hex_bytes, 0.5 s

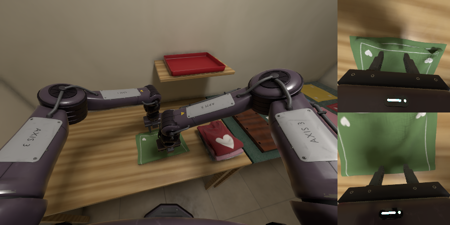R -7 585 295, -5 98 19, 96 0 27, 49. L -87 585 426, -1 100 3, 96 0 28, 50. Base. Head 0 45. Camera 641, 0 71 70, 100 0 0

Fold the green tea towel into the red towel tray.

7BE7078E88087E97F48E67CF8E98F77FB7AC7F98AD800800800800800
